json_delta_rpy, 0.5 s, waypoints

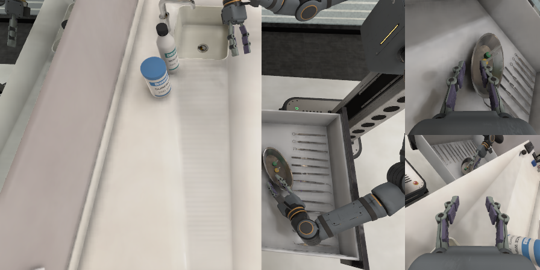R 578 61 969, -27 76 -59, 62 61 49, 60. L 403 471 695, 33 -77 -55, -65 -61 45, 32. Camera 630 663 1653, 8 -36 -93, -99 -9 -5

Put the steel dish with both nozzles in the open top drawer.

{"right": {"position": {"x": 0.1, "y": 0.0, "z": 0.0}}, "left": {"position": {"x": 20.4, "y": 20.0, "z": 67.9}, "rotation": {"roll": -0.1, "pitch": 0.1, "yaw": -2.6}}}
